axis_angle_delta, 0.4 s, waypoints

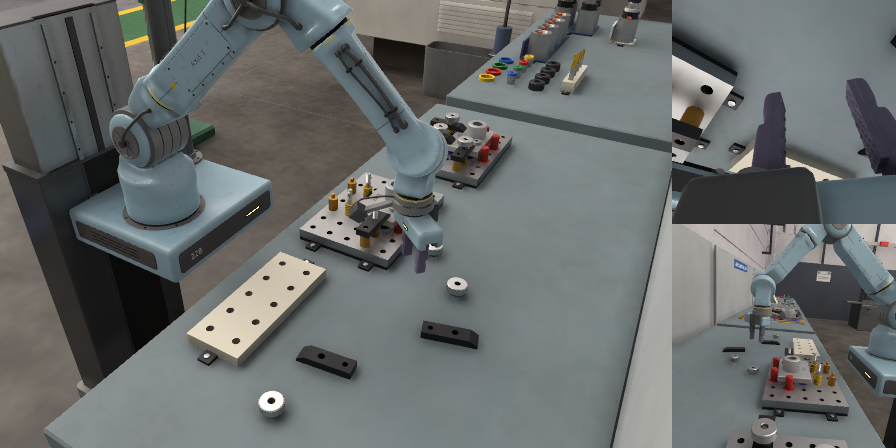R 580 71 85, 0 0 -100, 75 -66 0, 41. Base. Camera 871 -672 667, -42 72 -56, 86 51 0

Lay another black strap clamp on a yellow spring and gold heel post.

position: 8.9 -5.2 -2.0; rotation: 0.00 0.00 -1.00 27.2
base: 0.0 -0.1 0.0
